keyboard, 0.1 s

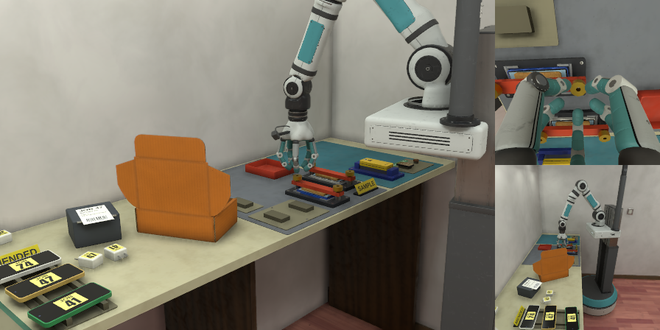R 145 513 1706, 0 100 0, 21 0 98, 40, tips 0 -29 146, 26 -5 145, 16 22 145, -16 23 146, -27 -10 146. Base. Camera 600, -1 28 96, 100 3 0

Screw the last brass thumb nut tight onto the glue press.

> r16 z19 thumb 0 -1 0 index 2 -1 0 ring -1 1 0 little -2 -1 0
